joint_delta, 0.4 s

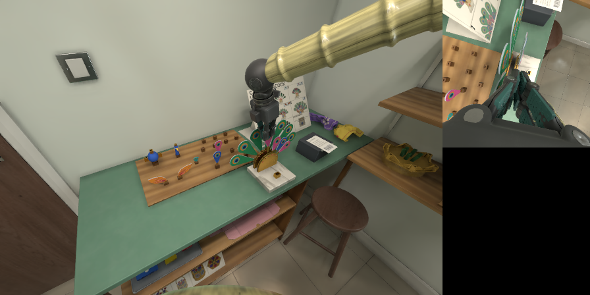R joints 146 26 37 114 -66 -67 120, 683 -173 222, 17 -27 -95, -86 -51 -1, 2. Torso joints 497. Base. Head 0 39. Camera 136 -1 596, 78 0 -63, 0 -100 0

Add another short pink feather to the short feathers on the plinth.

R497499496502496508503498 B500500500
